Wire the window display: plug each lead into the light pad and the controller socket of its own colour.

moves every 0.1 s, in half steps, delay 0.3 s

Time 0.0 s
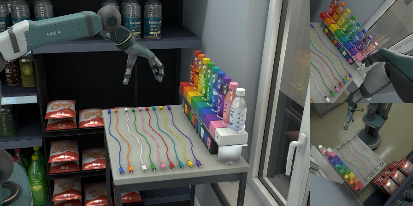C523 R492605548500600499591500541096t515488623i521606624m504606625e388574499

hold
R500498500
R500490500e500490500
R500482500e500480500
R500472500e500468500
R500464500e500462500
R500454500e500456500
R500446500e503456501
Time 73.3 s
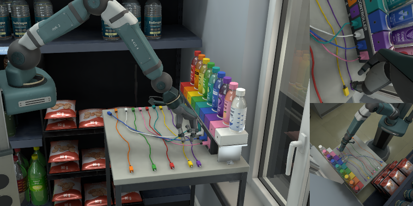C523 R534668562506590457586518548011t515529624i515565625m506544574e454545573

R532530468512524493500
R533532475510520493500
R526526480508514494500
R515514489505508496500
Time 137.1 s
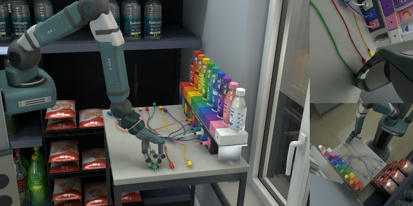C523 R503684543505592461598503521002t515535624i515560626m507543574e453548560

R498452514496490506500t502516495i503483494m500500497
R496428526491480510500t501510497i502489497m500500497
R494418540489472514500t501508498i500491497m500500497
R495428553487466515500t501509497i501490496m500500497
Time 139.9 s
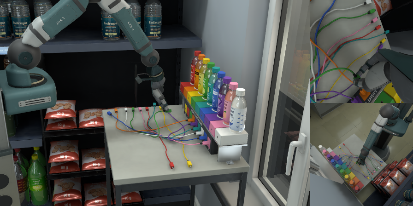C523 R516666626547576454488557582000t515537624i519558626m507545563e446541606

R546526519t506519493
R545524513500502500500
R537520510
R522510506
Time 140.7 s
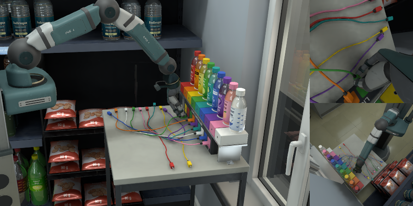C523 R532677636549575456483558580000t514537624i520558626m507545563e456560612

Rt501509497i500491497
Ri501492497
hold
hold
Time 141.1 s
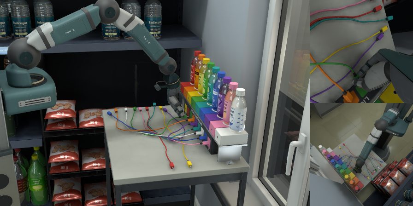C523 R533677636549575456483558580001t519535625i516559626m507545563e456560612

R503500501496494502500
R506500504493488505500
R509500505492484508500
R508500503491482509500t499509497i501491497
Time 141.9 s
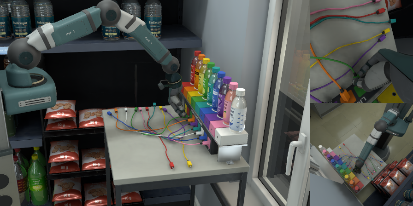C523 R534677637551575457472561574001t518536624i516559625m507545563e457563612

Rt499511496i502488496
R509500500t498513496i502486495
Rt498511497i502488496
Rt498513496i502486495
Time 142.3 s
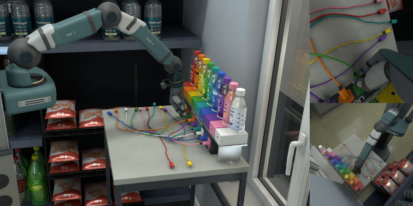C523 R535677637550575457470562573001t518536624i516559625m507545563e457564613

Rt498515495i503484494
Rt498517493i503482493
R503500501t499518493i504480492
Rt498518493
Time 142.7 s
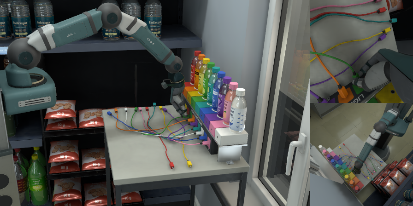C523 R536677637550575457470562573000t518536624i516559625m507545563e458565613

hold
hold
hold
hold
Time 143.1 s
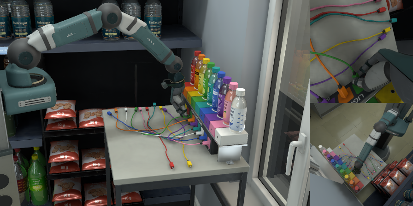C523 R536677637551575457470562573000t518537624i519559626m507545563e458565613

R501502502t502518493
hold
hold
hold
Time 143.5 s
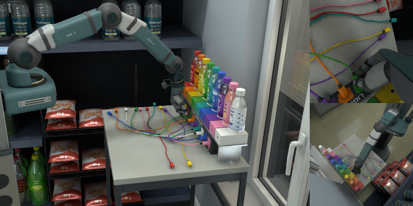C523 R536677637551575457470562573000t515537624i520558626m507545563e458565612

Rt503519493
hold
hold
hold
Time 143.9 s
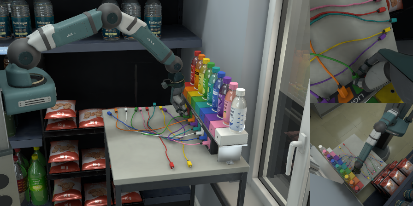C523 R536677637551575457470562573000t516536624i520558626m507545563e458565613

hold
Rt503519493
hold
R497500499
R488500499
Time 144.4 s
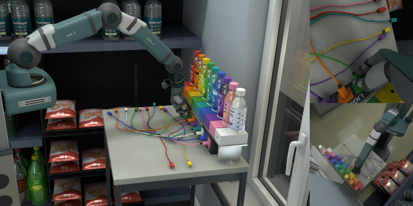C523 R536677637551575457470562573000t516536624i520558626m507545563e458565613

R486500498t504516494i498483493
Rt505510497i497489496
Rt505508498i498491497
Rt503509497i501492498
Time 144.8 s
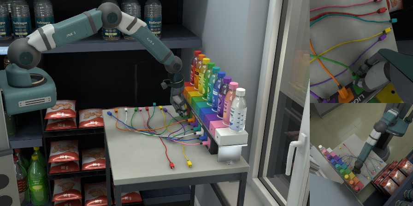C523 R535677637551575457470562573000t515537624i520558626m507545563e457564612

hold
Rt500510497
hold
R500500500500498500500
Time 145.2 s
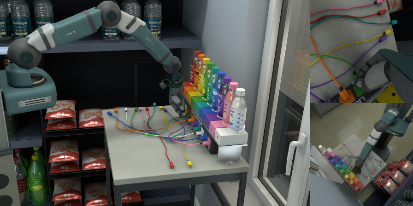C523 R534677637551575457470562573001t518535625i516558625m507545563e457563612

R502500499497494503500
R503500501493490510500
R504500500492486512500
R505500502492486512500
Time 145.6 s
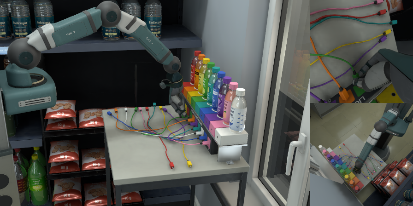C523 R534677637551575458470562573001t517536624i516559626m507545563e457563612

R507500501495490509500
R510500502
R510500502t500508498i502490497
R510500502500500500500
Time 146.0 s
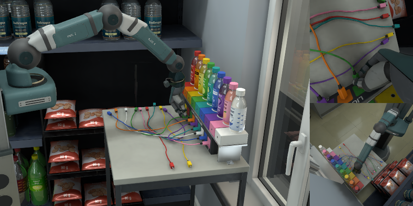C523 R535677637549576458461563568001t517536624i516559626m507545563e458567613

R509498500t499509497i502488496
Rt498511496i502486495
Rt497513495i502484494
Rt498515494i503483493
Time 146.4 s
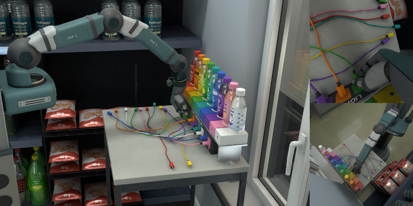C523 R536677638548577458457563565001t519536624i516559626m507545563e459570613

Rt498518493i504480492
R507502501502502495500t500527488i506471486
R506502499505506491500t500531485i505468483
R506500499505506491500
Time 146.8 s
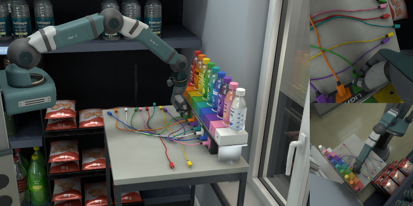C523 R537677637548577458457563565000t519537624i516559626m507545563e459570613

R510498502
R514500502
R518498501
R522500501
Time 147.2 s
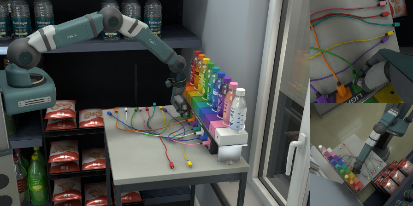C523 R537677637550576458461563567000t518537624i516558625m507545563e459568613

R521500502t496529486
R520500500
R522500499
R522500499t493527487
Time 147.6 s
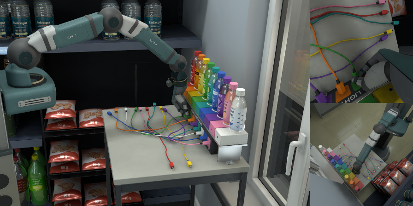C523 R538677638550576458462563568000t522538623i516558625m507545563e459569613

Rt497528486
R519502498
hold
hold
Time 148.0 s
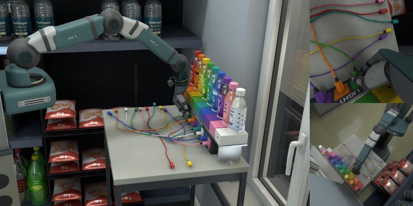C523 R539677638550576458461563568000t523540623i516559626m507545563e459571613

R510502498508506483500
R505504498516510471500
R504504498519512463500
R502502499520512465500t496520491i505474489
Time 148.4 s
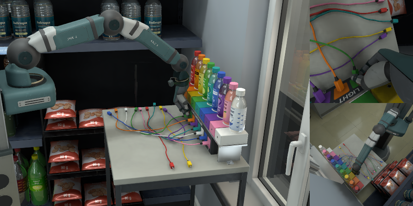C523 R540677638550576458461563567000t526541622i516559626m507545563e460571613

R499502498514508476500t498507497i501491497
R499500498t500499500i500501500
R500500500t500497500i499503500
R498498501t500496500i499504500
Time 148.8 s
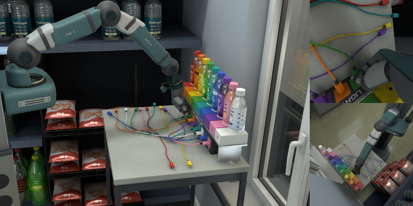C523 R539677638562569462479561577000t526541622i516559626m507545563e457562612

R489490505t494492501i500504499m500501503
R481480511500498500500t490491501m500499504
R477476512500496500500i500501500m499499508
R479478512500496500500t494497501
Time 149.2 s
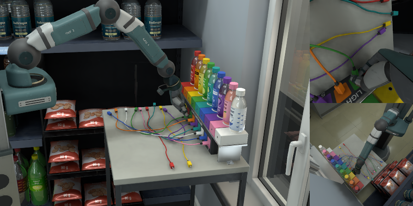C523 R539677638564567463483559579001t526537623i515563626m507545563e456560612

R488486507i500499500m499501504
Rm500500502
Rt499500500m500500502
R501500497m500499503
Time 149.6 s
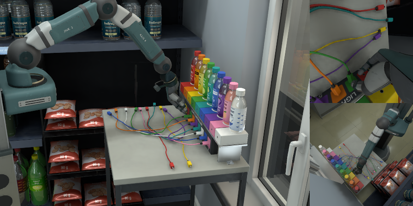C523 R535673641565567465481559578010t517529624i515566626m506543570e453555612

Rm500500502
R498508495501502502500m500500502
R496516491500504504500
R494522487500506504500
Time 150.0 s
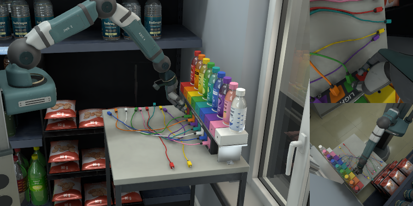C523 R534672641565567465481559578010t515529624i515565625m506543573e453555612

R494522487500506504500
R494522487500506504500
R496518491500504504500
R498512495
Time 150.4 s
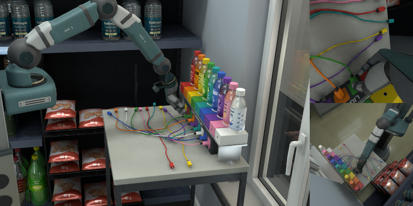C523 R534675639563568463482559579010t515529624i515565625m506543574e454556612

hold
hold
Rt500504500i500496500
hold
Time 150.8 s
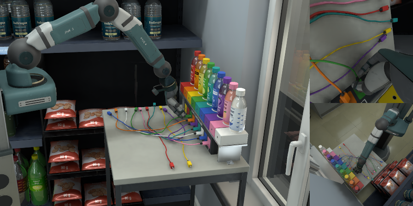C523 R533679637560570461482559579010t515529624i515565625m506543574e455558612

Rt500504500i500496500
Rt500504500i501495500
Rt500504500
Ri501495500
Rt499499500i500495500
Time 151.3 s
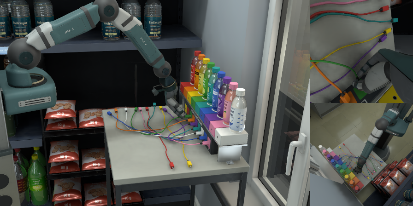C523 R533679637560570461482559579004t515533624i515561625m506543574e455558612

Ri500495500
Rt500503499i500497499
Rt501510497i501494497m500500498
Rt501512497i501494497m500500497
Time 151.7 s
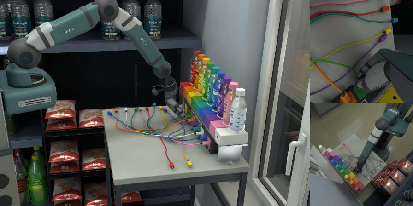C523 R533679637560570461482559579001t515534624i516556626m506543574e455558612

Ri501493497
Rm500500497
R500500500m500500497
Rm500500497
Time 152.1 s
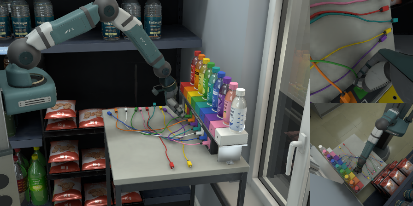C523 R533679637560570461482559579000t516537624i516554625m506544572e455558612

Rm500500497
hold
R502500499t500509497i502491497m500500497
R509496496500502500500t500512496i502488496m500500497
R516492493t500513496i502487495m500500497
R515494495500502500500t500516494i502484493m500500497
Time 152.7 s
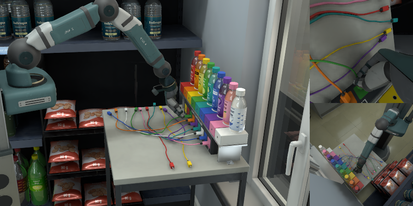C523 R533679637560570461482559579000t516537624i516555625m506544568e455558612

R513496499t500519493i503481492m500501498
Rt501522491i504479490m500501498
R513498499t502525489i505477488
Rt501528487i503473485
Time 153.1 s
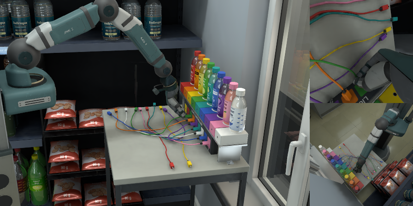C523 R533678636559570460483559579000t517538624i516554625m506544565e455558611

Rt502529486i505472485
Ri505473485
R513498505
R515498509
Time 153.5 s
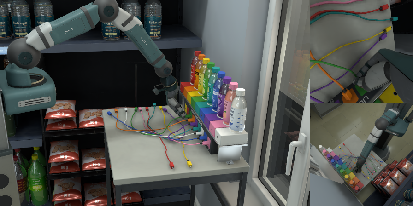C523 R533678636559570460483559579000t517538624i517553625m506545563e455558611

hold
hold
hold
R517496503
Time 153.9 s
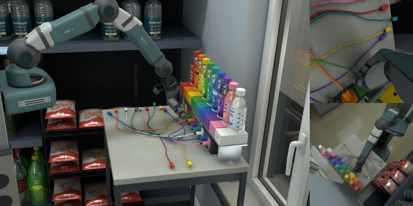C523 R533678636559571460483559579000t517538624i517553625m506545563e455559611

R521496504
hold
hold
hold
hold
